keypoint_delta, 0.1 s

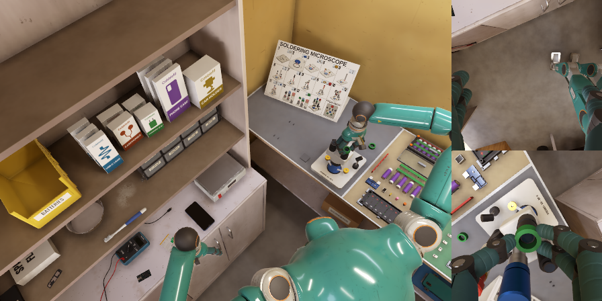R 391 1122 710, -1 100 1, -97 -1 -23, 21, tips 0 -20 145, 12 18 146, -12 18 146. L -196 1146 290, 0 100 0, 94 0 33, 126, tips 0 75 145, 12 -74 147, -12 -74 147. Base. Camera 1350, -8 84 54, 100 9 0

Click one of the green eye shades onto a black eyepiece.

R500502500485500497515500503t500529485i500478491m500477490 L500500500 B500500500
